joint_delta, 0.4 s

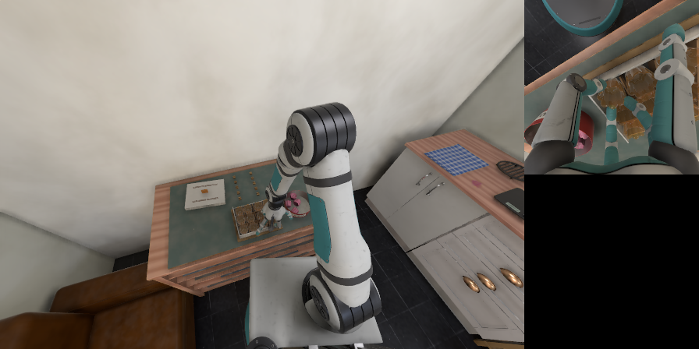R joints -18 33 132 0 14 -5, 408 117 65, 1 0 -100, 92 40 1, 38, tips 0 -26 146, 100 -32 140, 16 22 147, -16 22 146, -89 -29 145. Torso joints 838. Base. Camera 18 185 899, 64 -2 -77, -3 -100 0

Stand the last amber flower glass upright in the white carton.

R502500501503500496504t500497500i500500500m502503500r498503500l499500500 B500500500
